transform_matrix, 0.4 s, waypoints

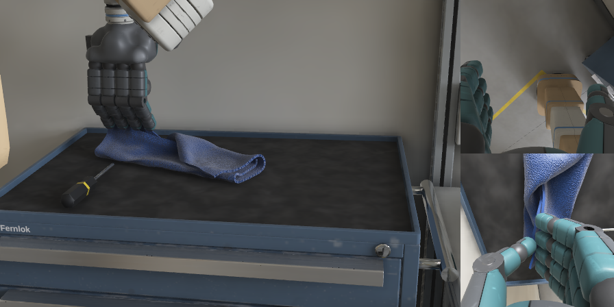R 534 -565 79, 0 -1 -100, -61 79 -1, 0, tips 0 -15 181, 43 8 184, 14 8 184, -14 8 184, -43 8 184. L 653 241 98, 0 0 -100, 0 -100 0, 156, tips 0 97 180, 43 -93 183, 14 -93 183, -14 -93 183, -43 -93 183. Camera -586 -41 407, 79 -53 -32, -56 -82 -3
right matrix: -0.789 -0.614 -0.004 0.534 -0.614 0.789 -0.011 -0.565 0.010 -0.006 -1.000 0.079; gripper: 0.000; thumb: 0.000 -0.015 0.181; index: 0.043 0.008 0.184; middle: 0.014 0.008 0.184; ring: -0.014 0.008 0.184; little: -0.043 0.008 0.184
left matrix: 1.000 0.000 -0.002 0.653 0.000 -1.000 0.002 0.241 -0.002 -0.002 -1.000 0.098; gripper: 0.156; thumb: 0.000 0.097 0.180; index: 0.043 -0.093 0.183; middle: 0.014 -0.093 0.183; ring: -0.014 -0.093 0.183; little: -0.043 -0.093 0.183

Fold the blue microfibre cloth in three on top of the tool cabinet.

right matrix: -0.789 -0.614 -0.004 0.532 -0.614 0.789 -0.011 -0.566 0.010 -0.006 -1.000 0.081; thumb: 0.000 0.016 0.163; index: 0.043 -0.007 0.177; middle: 0.014 -0.007 0.177; ring: -0.014 -0.007 0.177; little: -0.043 -0.007 0.177
left matrix: 1.000 0.000 -0.002 0.653 0.000 -1.000 0.003 0.241 -0.002 -0.003 -1.000 0.098
